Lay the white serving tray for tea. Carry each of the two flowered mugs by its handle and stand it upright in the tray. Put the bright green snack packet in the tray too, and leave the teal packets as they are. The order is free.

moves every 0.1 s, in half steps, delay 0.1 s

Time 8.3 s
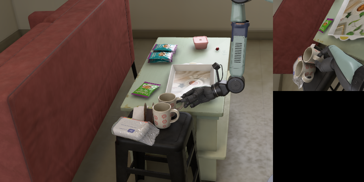C529 R530714601414523454464536586034t520547621i521567628m504624622r488550619l481539593e594603619

R502488499
R504472500501498502500
R512452502501498508500
R517442510502496516500
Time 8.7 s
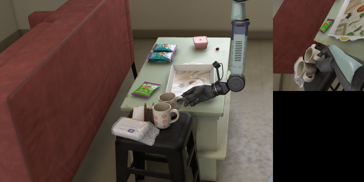C529 R531711600414522454463536586033t519548620i521567628m504624622r488550618l481539593e594601619

R524444538500492517500t501498503r500501500e520472529
R531458572500484515500t501497504r500502500e530478544
R533476603497478510500r500503501e540482557
R534490618498474505500t501501501r500505502e545490564
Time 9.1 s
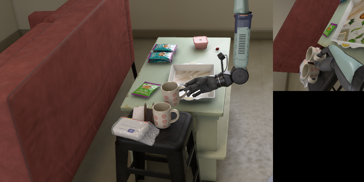C529 R535702608415515449455532584035t520544624i521565627m504624622r488548617l481539593e598596623

R533498625496472501500t500504498r500507503e546496561
R534500629498472501500t499502498r500508504e545502558
R532498629498470501500e542510552
R531498627498472501500e538518547
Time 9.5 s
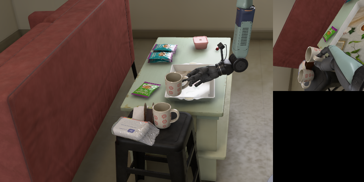C529 R541702629425513436442533575035t520544624i521564627m504624622r489552619l481539593e605595634

R531500626497472499500
R532504623497474499500
R530516613498476501500
R527528599498480501500
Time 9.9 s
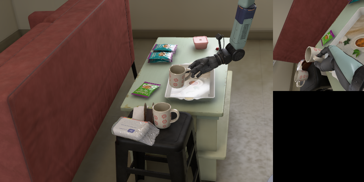C529 R547702650437513424431535563035t519544623i521564627m504624622r489553620l481539593e612598641

R519544574498486501500
R513554555499492503500
R509554533501496502500
R506546521
